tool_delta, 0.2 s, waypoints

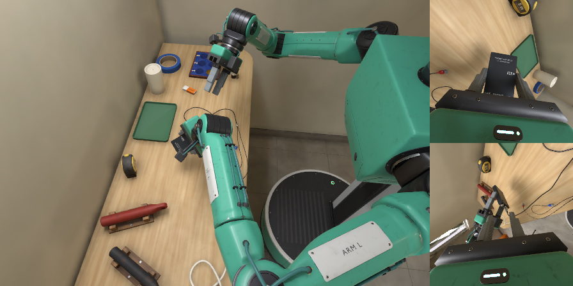R -13 582 588, -42 66 -62, 55 73 40, 34. L -92 694 467, -41 83 38, -50 -55 67, 60. Camera 1625, -1 83 55, 100 1 0

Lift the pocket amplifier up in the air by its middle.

R483492521500500501500 L499511492489487494490
